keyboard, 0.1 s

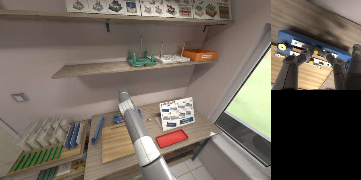R -122 791 772, 0 100 0, 82 0 57, 12, tips 0 -19 176, 30 119 162, 0 17 178, -30 118 162. Base. Camera 886, 0 53 85, 100 0 0

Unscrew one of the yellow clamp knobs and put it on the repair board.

> r5 x12 index 0 -2 2 ring 0 -2 2
